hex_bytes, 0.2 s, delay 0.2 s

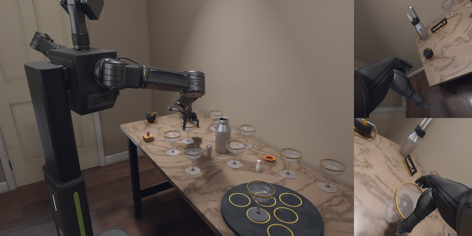R 50 569 1388, 3 100 7, 36 -7 93, 81, tips 12 -20 98, 18 99 99, 3 100 99, -10 100 96, -24 97 79. L -422 443 1601, 0 100 0, -72 0 -69, 81, tips 13 10 103, 18 -89 104, 3 -90 105, -11 -90 102, -24 -88 86. Base. Camera 675, -1 35 94, 100 2 0

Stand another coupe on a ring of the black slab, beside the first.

8008008008008008000007B27FF7FF8017DA8198007D78277F47D9827800800800800800800800800800000800800800800800800800800800800800800800800800800800800
